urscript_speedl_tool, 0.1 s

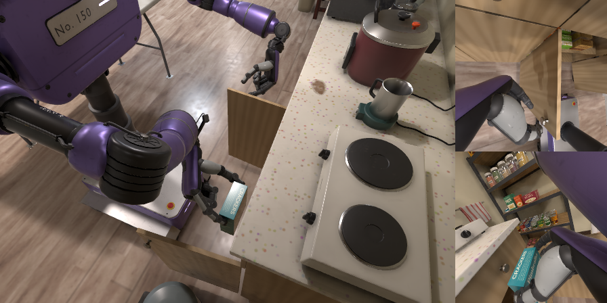R -4 831 394, 79 52 -34, -40 1 -92, 91, tips 26 2 218, 26 160 220, 11 79 109, -17 75 98, -39 73 89. L 103 924 1134, -85 36 -38, -47 -85 25, 35, tips 26 -40 217, 27 -125 220, 11 -76 130, -17 -70 116, -38 -68 104. Camera 1604, -1 80 59, 100 2 0

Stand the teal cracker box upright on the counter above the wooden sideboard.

speedl(in_tool([0.186, 0.004, -0.142, 0.04, -0.01, -0.01]), a=5) # right
rq_move(141) # right
set_thumb([0.000, 0.000, 0.000]) # right
set_index([0.000, 0.000, 0.000]) # right
set_middle([0.000, 0.000, 0.000]) # right
set_ring([0.000, 0.000, 0.000]) # right
set_little([0.000, 0.000, 0.000]) # right
speedl(in_tool([0.000, 0.000, 0.000, 0.00, 0.00, 0.00]), a=5) # left
rq_move(202) # left
set_thumb([0.000, 0.000, 0.000]) # left
set_index([0.000, 0.000, 0.000]) # left
set_middle([0.000, 0.000, 0.000]) # left
set_ring([0.000, 0.000, 0.000]) # left
set_little([0.000, 0.000, 0.000]) # left
